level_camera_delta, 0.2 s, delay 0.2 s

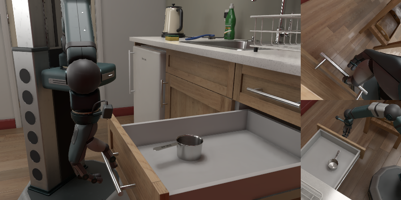R -109 343 577, 55 80 25, -75 60 -27, 32, tips 15 23 124, 21 70 126, 4 70 125. Camera 383, 0 27 96, 100 0 0

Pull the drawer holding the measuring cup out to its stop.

R466451484500507500512t500493500i500506500m500506500
